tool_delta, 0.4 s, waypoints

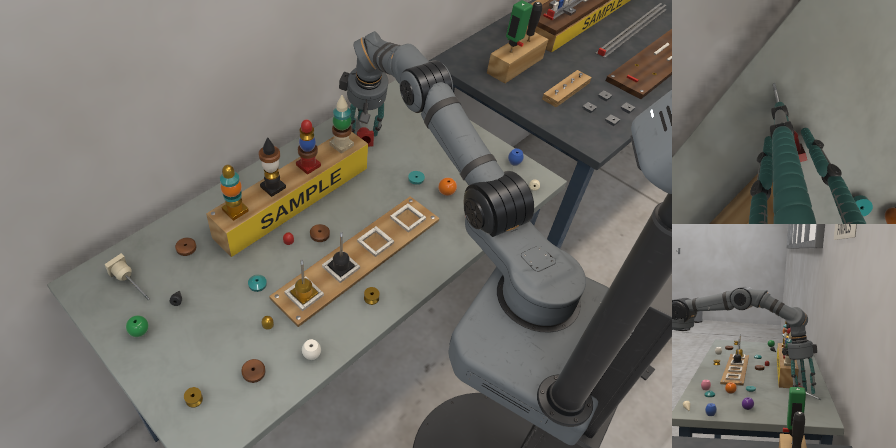R 72 1149 1328, -3 97 23, 80 -11 59, 57. Base. Camera 2027, 0 76 65, 100 0 0

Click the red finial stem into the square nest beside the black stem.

R500500500500500500478 B500500500
